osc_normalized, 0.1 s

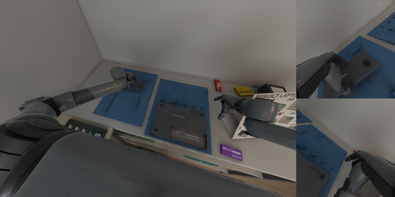R 479 -299 141, 0 0 -100, 100 -1 0, 71, tips 17 -13 121, 29 105 124, 6 44 74, -13 40 66. L 589 282 51, 0 0 -100, -100 2 0, 66, tips 17 -9 124, 28 -91 126, 6 -92 124, -17 -92 121. Base. Head 15 57. Camera 119 19 641, 53 15 -84, 27 -96 0

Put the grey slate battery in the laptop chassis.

[0.000, 0.000, 0.000, 0.000, 0.000, 0.000, -0.47, 0.000, 0.000, 0.000, 0.000, 0.000, 0.000, 0.000, 0.000, 0.000, 0.000, 0.000, 0.000, 0.000, 0.000, 0.000, 0.000, 0.000, 0.000, -0.06, 0.000, 0.000, 0.000, 0.000, 0.000, 0.000, 0.000, 0.000, 0.000, 0.000, 0.000, 0.000, 0.000, 0.000, 0.000, 0.000, 0.000]
